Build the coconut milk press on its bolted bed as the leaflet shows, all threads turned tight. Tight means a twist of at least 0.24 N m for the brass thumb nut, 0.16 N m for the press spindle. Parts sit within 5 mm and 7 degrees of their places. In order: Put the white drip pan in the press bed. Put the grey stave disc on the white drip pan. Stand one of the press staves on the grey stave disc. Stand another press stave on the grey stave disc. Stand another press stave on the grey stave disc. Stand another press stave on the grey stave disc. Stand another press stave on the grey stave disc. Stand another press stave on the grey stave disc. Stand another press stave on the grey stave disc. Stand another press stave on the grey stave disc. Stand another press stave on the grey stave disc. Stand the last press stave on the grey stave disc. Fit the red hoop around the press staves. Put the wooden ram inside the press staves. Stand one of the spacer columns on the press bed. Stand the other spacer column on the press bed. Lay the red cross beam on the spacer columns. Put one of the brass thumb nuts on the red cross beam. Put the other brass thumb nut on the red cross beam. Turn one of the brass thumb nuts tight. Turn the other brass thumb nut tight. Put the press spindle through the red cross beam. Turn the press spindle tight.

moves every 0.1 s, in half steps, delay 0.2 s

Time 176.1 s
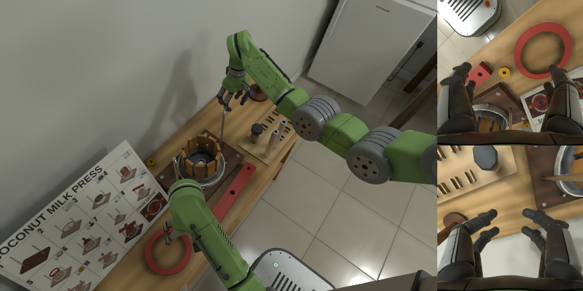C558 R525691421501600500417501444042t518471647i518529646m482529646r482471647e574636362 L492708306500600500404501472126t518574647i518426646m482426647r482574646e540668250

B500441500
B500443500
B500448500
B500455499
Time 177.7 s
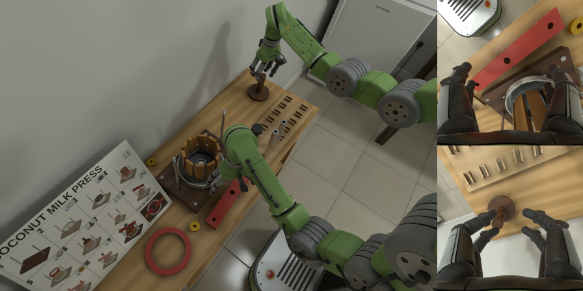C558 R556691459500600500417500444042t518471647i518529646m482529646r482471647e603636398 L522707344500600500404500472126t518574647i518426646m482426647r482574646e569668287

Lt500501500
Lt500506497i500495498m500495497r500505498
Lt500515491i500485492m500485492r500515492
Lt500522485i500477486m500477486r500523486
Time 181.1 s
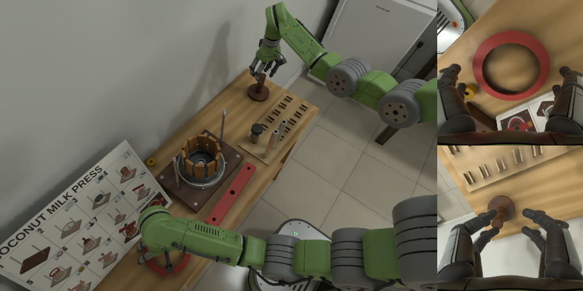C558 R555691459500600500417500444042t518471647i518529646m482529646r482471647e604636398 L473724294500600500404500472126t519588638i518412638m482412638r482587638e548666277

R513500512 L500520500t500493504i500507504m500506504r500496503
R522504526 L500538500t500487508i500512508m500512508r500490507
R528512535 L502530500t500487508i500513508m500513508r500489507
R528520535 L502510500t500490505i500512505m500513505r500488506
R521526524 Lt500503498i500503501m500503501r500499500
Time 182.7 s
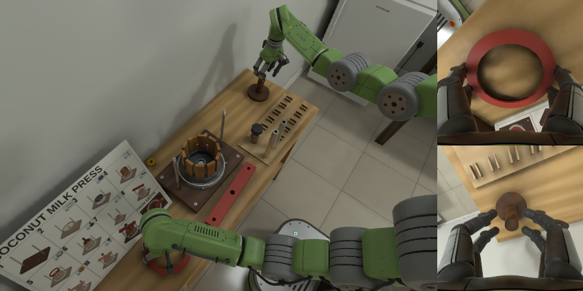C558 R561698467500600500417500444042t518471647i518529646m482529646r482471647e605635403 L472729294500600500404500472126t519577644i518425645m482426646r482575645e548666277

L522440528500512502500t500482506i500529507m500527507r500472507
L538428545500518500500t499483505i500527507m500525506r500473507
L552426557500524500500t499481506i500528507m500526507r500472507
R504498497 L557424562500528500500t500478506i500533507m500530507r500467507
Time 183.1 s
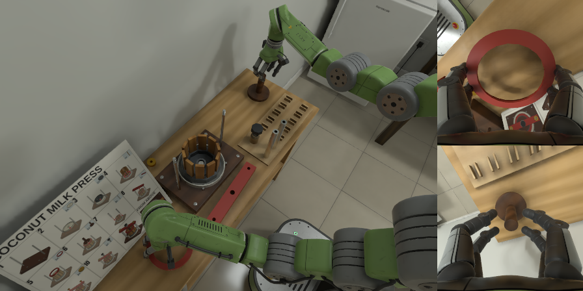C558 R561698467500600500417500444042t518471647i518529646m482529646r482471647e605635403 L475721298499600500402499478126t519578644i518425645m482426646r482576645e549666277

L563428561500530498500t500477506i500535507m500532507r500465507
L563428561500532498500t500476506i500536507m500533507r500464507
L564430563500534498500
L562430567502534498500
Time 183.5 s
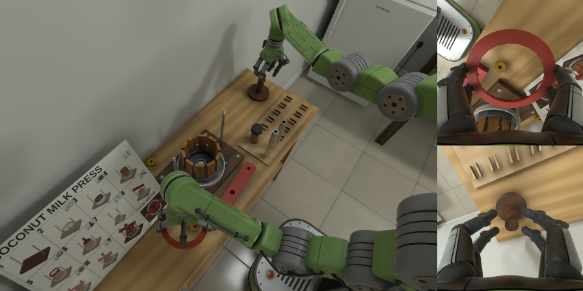C558 R561698467500600500417500444042t518471647i518529646m482529646r482471647e605635403 L487706310499600500400499498126t519577644i518425645m482425646r482575645e555665280

L558434574502534498500
L551440580500534498500
L541448590500534498500t500478506i500535507m500532507r500466507
L528456598500534498500
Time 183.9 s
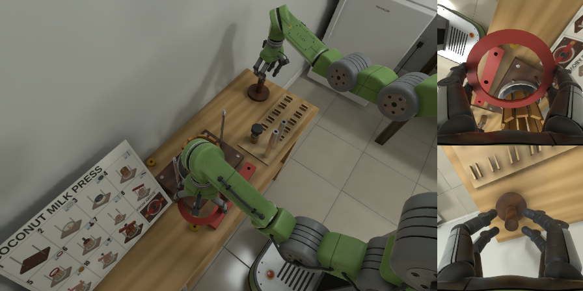C558 R561698467500600500417500444042t518471647i518529646m482529646r482471647e605635403 L499692325499600500403499522126t519577644i518425645m482425646r482575645e559659284

L509468604502532498500
L493480606502530500500i500533507m500531507r500467507
L480494604502530500500
L471502600502526500500
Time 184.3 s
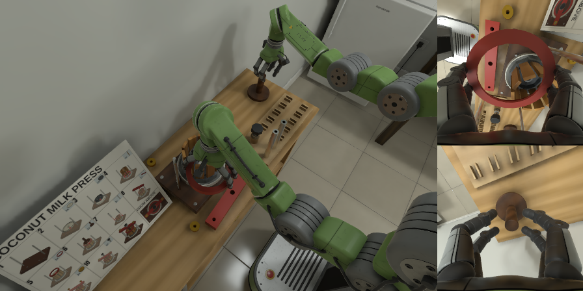C558 R561698467500600500417500444042t518471647i518529646m482529646r482471647e605635403 L503685346500600499410501545126t519577644i518425645m482425646r482575645e556650294

L470508582502520502500
L475510560504514501500
L486516531504508501500
L492518510m500530506
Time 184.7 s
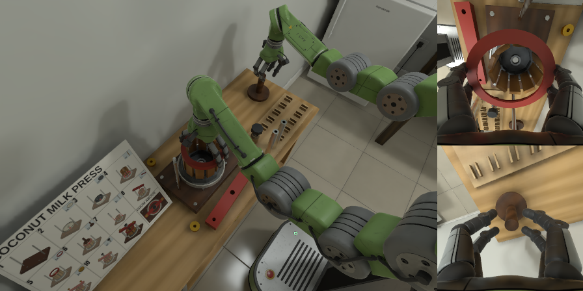C558 R561698467500600500417500444042t518471647i518529646m482529646r482471647e605635403 L497686365501600498420502559126t519577644i518425645m482425646r482575645e547646309

L498514498
L499504496502500502500
hold
Lt499478506i500532507m500528507
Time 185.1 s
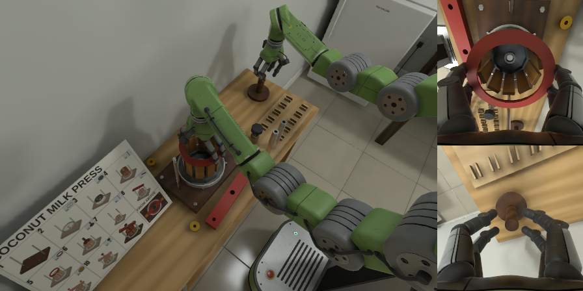C558 R561698467500600500417500444042t518471647i518529646m482529646r482471647e605635403 L496689369501600500421501561126t519577644i518425645m482426645r482575645e545646312

hold
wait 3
R503496495 L501496494
hold
R501496496
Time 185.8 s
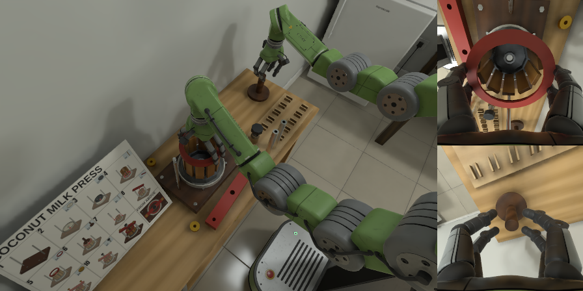C558 R561698467500600500417500444042t518471647i518529646m482529646r482471647e605635403 L496689369500600500421500561126t518577644i518425645m482425645r482575645e545646312

hold
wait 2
L501500496
hold
L503504495
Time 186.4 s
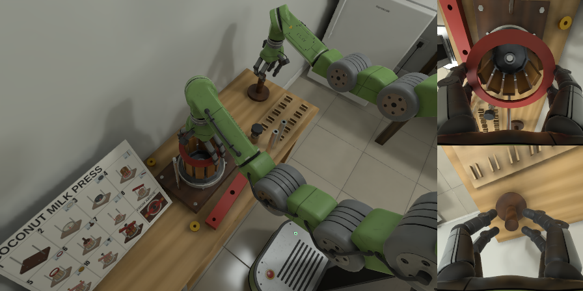C558 R561698467500600500417500444042t518471647i518529646m482529646r482471647e605635403 L496689368500600500421500561126t518577644i518425645m482425645r482575645e545647312

L502508498
L502510498t500477506m500527507r500468507
L502508498
L502510498
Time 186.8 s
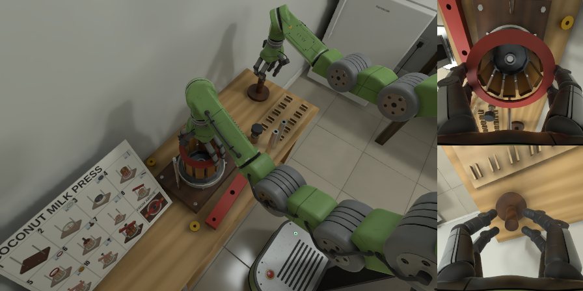C558 R561698467500600500417500444042t518471647i518529646m482529646r482471647e605635403 L496691368500600500421500561126t518577644i518425645m482425645r482575645e546647312

L502510498
L501508496
L501508496
L501508496
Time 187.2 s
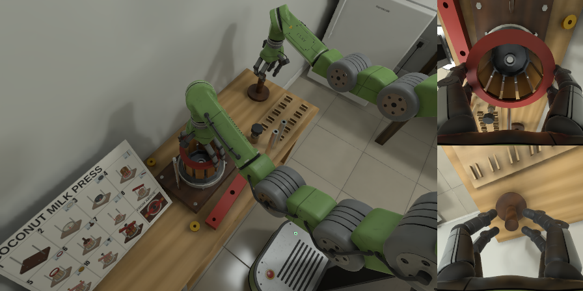C558 R561698467500600500417500444042t518471647i518529646m482529646r482471647e605635403 L496693368500600500421500561126t519577644i518424645m482425645r482575645e546648311

hold
hold
R501510496
R501522496
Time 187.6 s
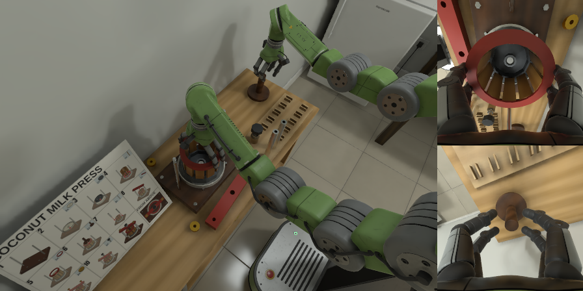C558 R561698467500600500417500444042t518471647i518529646m482529646r482471647e605635403 L496695368500600500421500561126t519577644i518424645m482425645r482575645e546649311

R501528496
R501522496500498502500
R501514496 Lt500476507
L502498498
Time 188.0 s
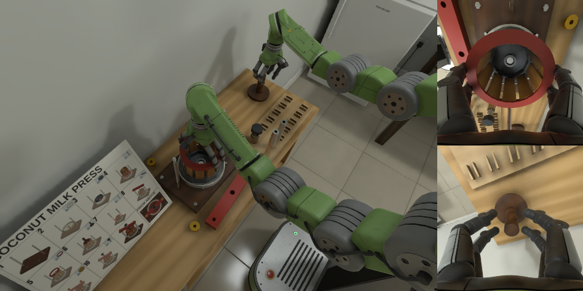C558 R561703466500600500417500444042t518471647i518529646m482529646r482471647e605636403 L496695368500600500421500561126t519577644i518424645m482425645r482575645e546649311

hold
Lt499475506i500534508m500529507r500467507
Rm500491500r500509500 Lt499473506i500536508m500531507r500465507
Rm500486498r500514498 Lt499472506i500537508m500532507r500464507
Rm500483495r500517495 Lt500468506i500545507m500540507r500457506
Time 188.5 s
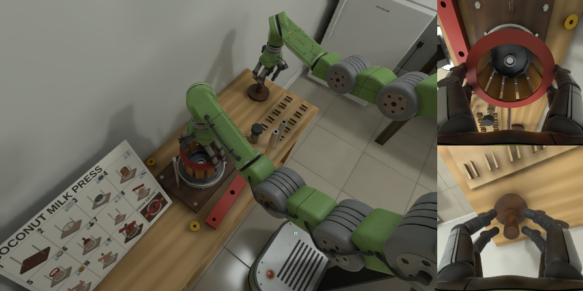C558 R561704466500600500417500444042t518471647i518529646m482529646r482471647e606637403 L496695368500600500421500561126t519576645i518424645m482425645r482575645e546649311

Rm500483494r500517494 Lt500464506i500553506m500547506r500451505
Rm500483494r500517494 Lt500463506i500554506m500548506r500450505
Rr500517494 Lt500464506i500553506r500451505
Rm500483494 L501500496500500500500i500552506m500546506r500452505
Lt499465506i500551506m500545506r500453505
Lt499466506i500550506m500544506r500454505
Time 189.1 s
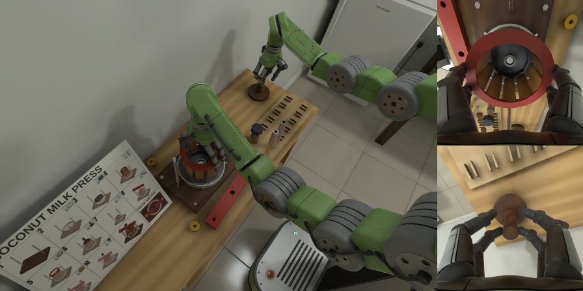C558 R561704466500600500417500444042t518471647i518529646m482521646r482480645e606637403 L496695368500600500421500561126t519575645i518424645m482425645r482574646e546649311

hold
Lt500470506i500543507m500537507r500461506
Lt500473506i500539507m500533507r500465506
Lt500475506i500536508m500529507r500468507
R501494496 Lt500482505i500526507m500521506r500477506
R500484492 L502498498t500494503i500509504m500507503r500492503
R497474486 Lt500501500i500500501m500500501r500500501
R487468466 L500496498t500501500i500499500m500499500r500501500
R474466444 Lt500501500m500499500r500501500
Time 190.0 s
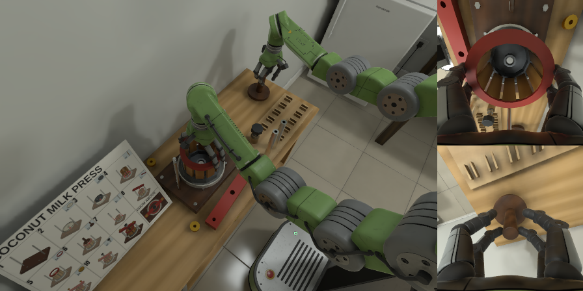C558 R561702466499600500417499444042t518471647i518529646m482521646r482480645e606637402 L496695368500600500421500561126t519577645i518422644m482423645r482575645e546649311

R460462422 L499498496t500501500i500499500m500499500r500501500
R446454415 L501496496t500504498i500497498m500497498r500504498
R436450413 L501482496t500506496i500495496m500494496r500506496
R430448418 L499468494t500503497i500497497m500496497r500504497
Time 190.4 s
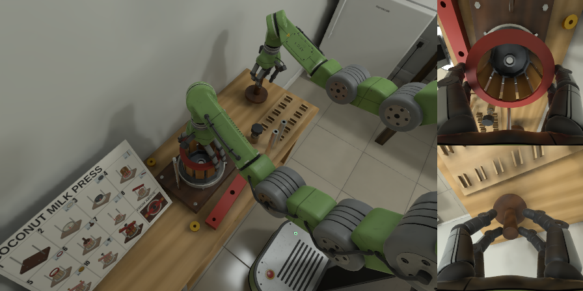C558 R555696454499600500417500444042t518471647i518529646m482521646r482480645e605640396 L496695368500600500421500561126t519580644i518419644m482420644r482578645e546649311

R423446424 L490464482t500500499i500499499m500499499
R421446430 L480468463t500498501i500501501
R418444435 L466464442504500499500
R418444437 L454456424508500498500r500499501
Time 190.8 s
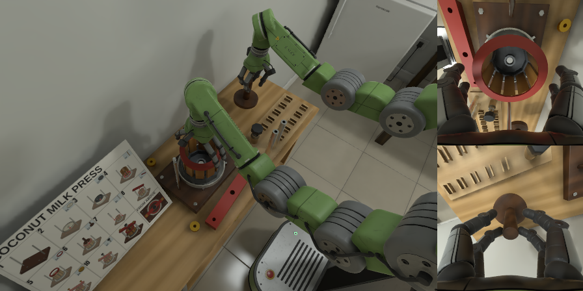C558 R540685438500600500417500444042t518471647i518529646m482521646r482480645e599638388 L494689366500600500421500561126t519583641i518417641m482417641r482583642e545647311

R416442437e466474493 L448450415509500496500e476470454
R418444437e464488495 L448450413511500496500r500499500e478456451
R418446435 L448450413511500496500
R421448430e462466491 L448454413511500496500e474454452
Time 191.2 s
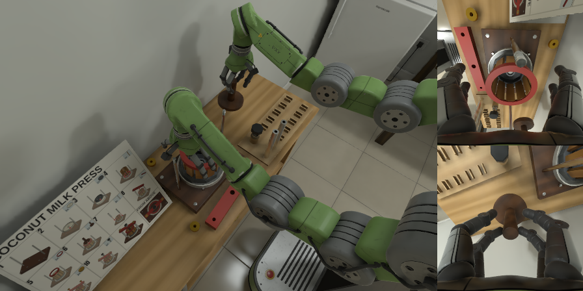C558 R523674425499600500417499444042t518471647i518529646m482521646r482480645e588631385 L485680351501600506421497561126t519582642i518418642m482417641r482582642e542644303

R427450423 L446452413513500495500e471452455
R436458415 L447452411513500495500
R448462404e477470478 L448452413511500496500e463452458
R461470396 L448458413511500496500
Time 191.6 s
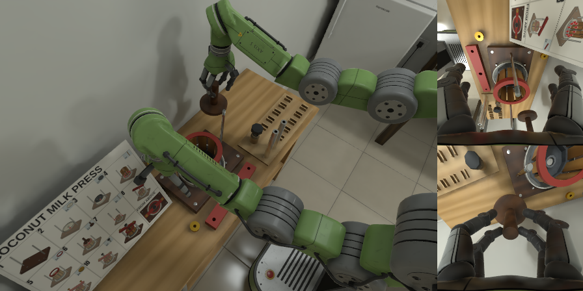C558 R506665410500600500417500444042t518471647i518529646m482521646r482480645e575624380 L474671333505599516421494561126t519582642i518418642m482417641r482581642e538635292

R472478391 L450458416512500498500
R483486387 L456460423510500498500
R496494387 L468468441506500499500
R503496391 L478478460
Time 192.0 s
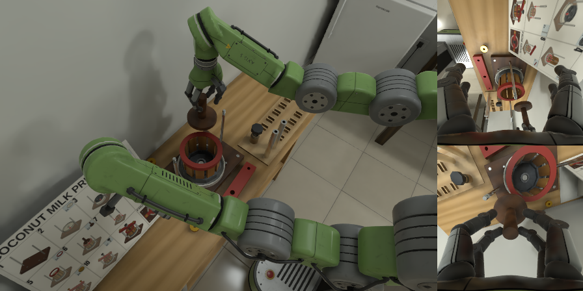C558 R497660389500600500417500444042t518471647i518529646m482521646r482480645e569620369 L462662315507597525421490561126t519582642i518418642m482417641r482582642e531626283

R510502406 L492488479500498500500
R512504428 L501494494
R512512457 Le500488500
R508518480
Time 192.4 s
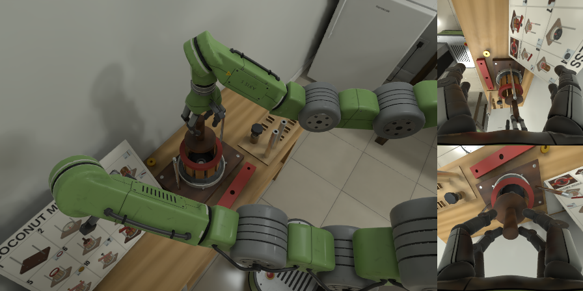C558 R497660367499600500417500444042t518471647i518529646m482521646r482480645e570624358 L458658308508596527421490560126t519582642i518418642m482417641r482582642e526621279

R507514496
hold
R504496501
hold
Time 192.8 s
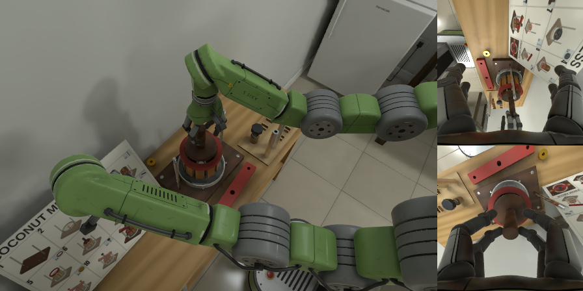C558 R498663363500600500417500444042t518471647i518529646m482521646r482480645e571627355 L458658308508596526420490560126t519582642i518418642m482417641r482582642e527619279

hold
hold
hold
hold
R507498503 L505498503
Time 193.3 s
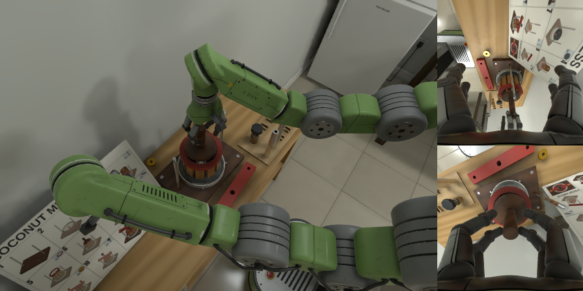C558 R498663363500600500417500444042t518471647i518529646m482521646r482480645e571627355 L458658308508596527420490560126t519582642i518418642m482417641r482582642e527619279

R507498505
R507496505500502500500 L507498503
Re511468502
hold
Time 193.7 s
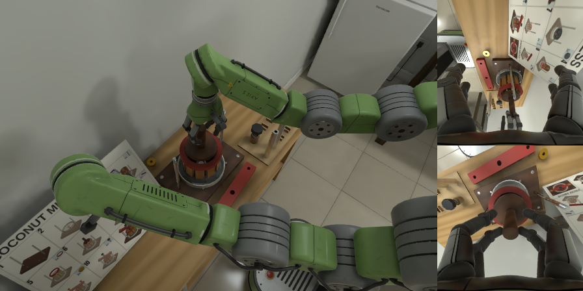C558 R498663364500600500417500444042t518471647i518529646m482521646r482480645e571627355 L458658308508596526420490560126t519582642i518418642m482417641r482582642e527620279

hold
R504510501 Lt500495503i500507503m500505503r500497502
R503526504 Lt500489505i500512505m500511505r500491505
R505542503 Lt500489504i500512504m500512505r500491505
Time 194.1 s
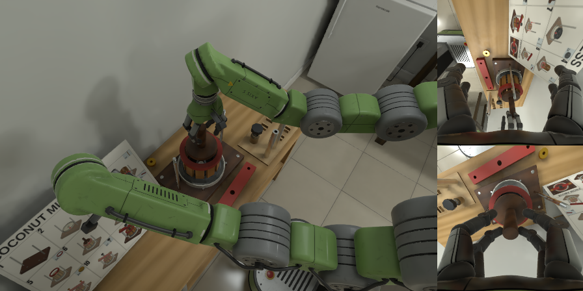C558 R498663364500600500417500444042t518471647i518529646m482521646r482480645e571627355 L458658308508596526420490560126t519582642i518418642m482417641r482582642e527620279

R505554503 Lt500492502i500508502m500510503r500490503
R504570501 Li500510501m500510501r500490501
R504574501 Lt500498500i500513500m500512500r500488500
R504562499 Lt500496500i500512500m500511500r500488500
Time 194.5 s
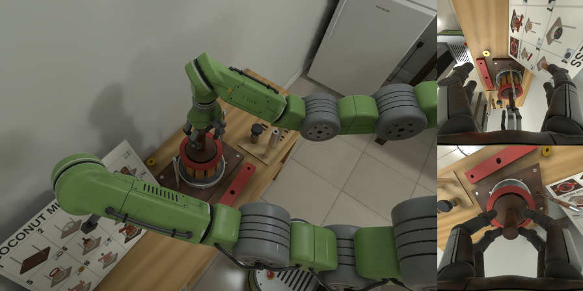C558 R498672365500600500417500444042t518471647i518529646m482521646r482480645e572632355 L458659308508596526420490560124t519570647i518430646m482429647r482572646e527620279

R504546499 Lt500491500i500511500m500511500r500488500
R504532499 Lt500490500i500512500m500511500r500488500
R506524499 Lt500491500i500512500m500511500r500488500
R504510501 Lt500492500i500512500m500511500r500488500
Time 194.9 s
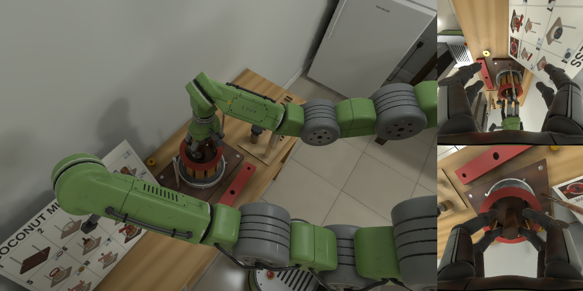C558 R498685365500600500417500444042t518471647i518529646m482521646r482480645e574636355 L458658308508596526420490560104t519564647i518444647m482443647r482557647e527620279

Lt500491500i500512500m500512500r500488500
Lt500491500i500511500m500512500r500488500
Lt500490500i500505500m500510500r500495500
Lt500490500i500504500m500505500r500495500
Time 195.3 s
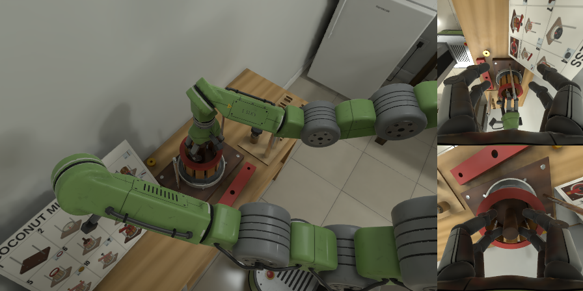C558 R498689365500600500417500444042t518471647i518529646m482521646r482480645e574637355 L458658308508596526420490560077t519552647i518459647m482457647r482542647e527620279

Lt500491500m500503500r500496500
Rm500492497r500508497 Lt500498500m500502500r500498500
Rm500511500r500489500 Lt500491499i500517497m500516497r500484497
Rm500510499r500490499 Lt500497500i500501500m500501500r500499500
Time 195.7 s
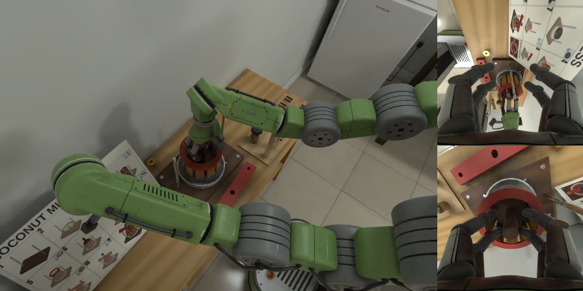C558 R498689365500600500417500444042t518471647i518529646m482521646r482480645e574638355 L458658308508596526420490560058t519540647i518466647m482466647r482535647e527620279

Rm500511499r500491499 Li500499500m500499500r500501500
Rm500506500r500494500 Lt500499500i500493501m500493501r500507501
Rm500501501r500498501
Rm500498502r500500502
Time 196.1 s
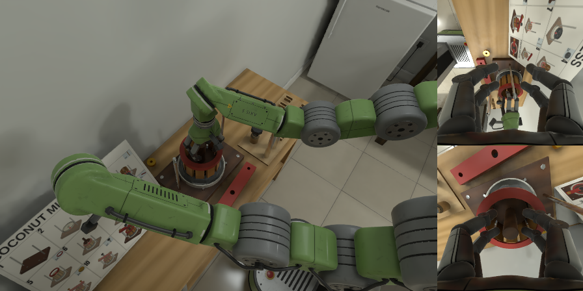C558 R498689365500600500417500444042t518471647i518529646m482530645r482471645e574638355 L458658308508596526420490560048t519535647i518471646m482471646r482530646e527620279

hold
Li500499500
Rr500501500
hold
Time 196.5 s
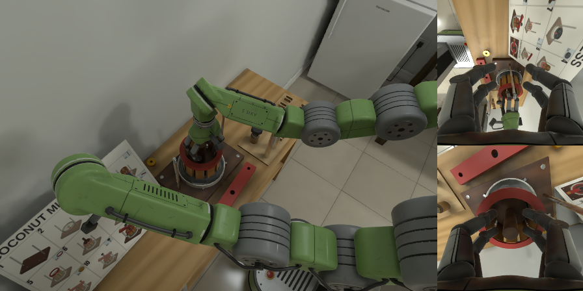C558 R498689365500600500417500444042t518471647i518529646m482530647r482470646e574638355 L458658308508596526420490560050t519533647i518468647m482468647r482533646e527620279

hold
R504480499t500499500i500501500
R504462499
R504456499
R504464501
R504476501
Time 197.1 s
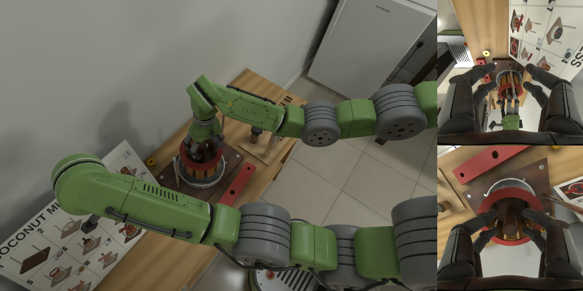C558 R498685365500600500417500444043t518470647i518529646m482530647r482470646e574637355 L458658308508596526420490560050t519533647i518467646m482468647r482533646e527620279

hold
hold
hold
R526494505t500503500i500498500m500497500r500502500
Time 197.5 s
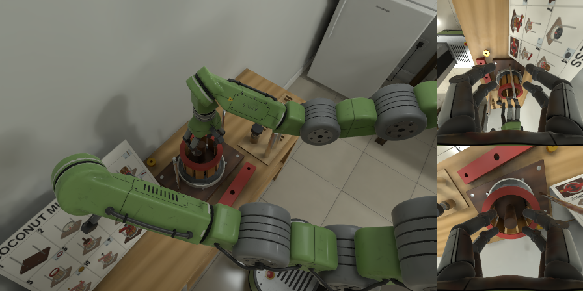C558 R498680365500600500417500444044t518470647i518530646m482530647r482470646e573635355 L458658308508596526420490560050t519533647i518467646m482468647r482533646e527620279

R549490509502500502500t500505500i500496500m500495500r500505500
R577490517507502505500t500505500i500496500m500495500
R596492521509504506500t500504500i500496500m500495500r500505500
R608494521511504506500t500503499i500496499m500495499r500504499
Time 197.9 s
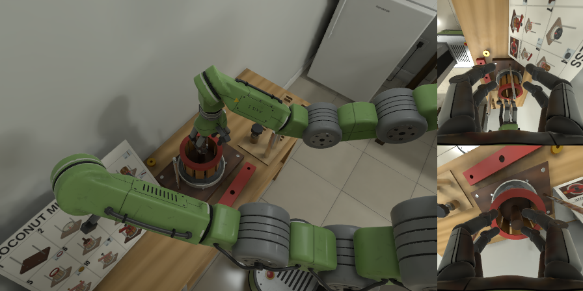C558 R504679366499600501417500444038t518474647i518527646m482527647r482473646e577639355 L458659308508596527420490560050t519533647i518467646m482468647r482533646e527620279

R612492520511504506500t500511497i500484496m500484495r500516496
R616490519513506505500t500501500i500499500m500498500r500501500
R614490518513506505500t500506499i500491498m500491498r500509498
R612498518513504504500t500495502i500506502m500508502r500493502
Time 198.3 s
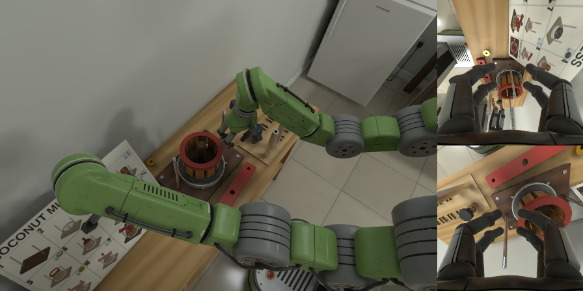C558 R525678371492599509415498447020t518482645i518518644m482516644r482483645e595649354 L459658308508596527420490560050t519533647i518467646m482468647r482533646e527620279

R611510523513504504500
R606524528513504504500
R598534529511506502500m500503501
R578534525
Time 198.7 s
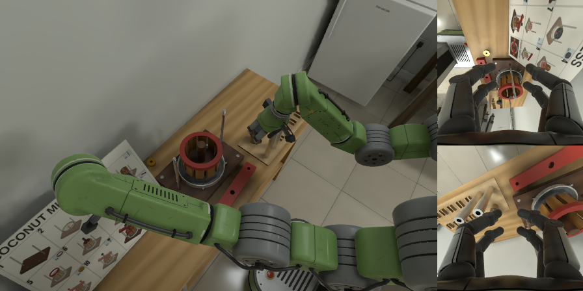C558 R548678375487597518414499449027t518478647i518521646m482521646r482479646e618655351 L458658308508596527420490560050t519533647i518467646m482468647r482533646e527620279

R557532517
R531536510
R513542504502500500500
R504544501
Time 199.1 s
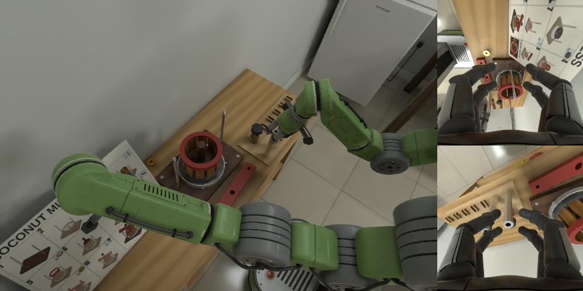C558 R562686380487597522413500451029t518477647i518523646m482523647r482477646e634664349 L459658308508596526420490560050t519533647i518467646m482468647r482533646e527620279

R502538500
R502522500
R504508499
hold
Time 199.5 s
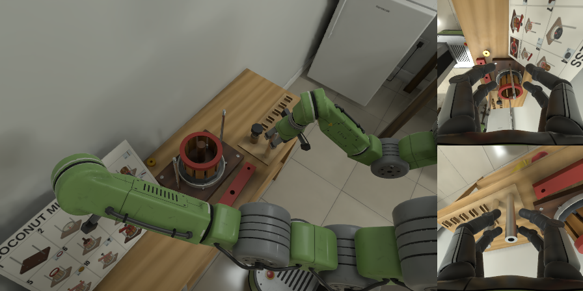C558 R562693380487597523413500451029t518477647i518523646m482523647r482477646e636668349 L458659308508596526420490560050t519533647i518467646m482468647r482533646e527620279

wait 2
Re514456497
R500500500
hold
Re514456497
